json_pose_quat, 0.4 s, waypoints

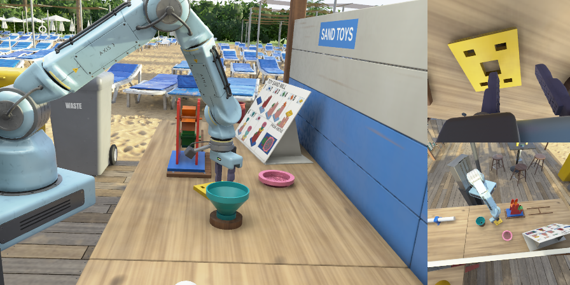R 423 -344 45, 0 0 -100, -51 -86 0, 47. Base. Camera -527 -778 439, 87 42 -27, 44 -89 4
{"arm": {"position": [0.423, -0.344, 0.045], "rotation": [0.000, -0.964, 0.264, 0.000], "gripper": 0.047}, "base": [0.000, 0.000, 0.000]}

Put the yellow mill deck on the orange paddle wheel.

{"arm": {"position": [0.423, -0.342, 0.014], "rotation": [0.000, -0.963, 0.269, 0.000]}}
